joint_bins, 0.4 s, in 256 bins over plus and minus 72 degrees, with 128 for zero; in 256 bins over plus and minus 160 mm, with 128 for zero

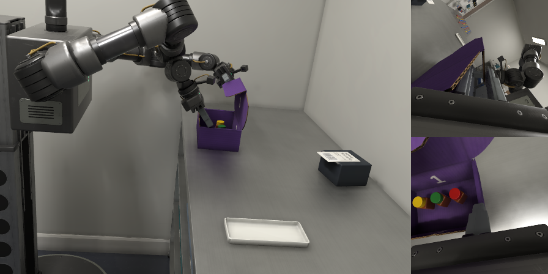R joints 120 -5 -115 107 -70 -12 24, 552 -5 97, 59 -2 -81, -5 -100 0, 0. L joints 79 43 -75 66 -28 67 -69, 643 196 193, -4 -100 0, -67 3 74, 26. Torso joints 686. Base. Camera 356 -1336 543, 13 93 -35, 99 -10 11

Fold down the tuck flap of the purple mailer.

128 128 128 128 128 128 127 0 131 131 127 125 120 134 139 84 128 128 128 128
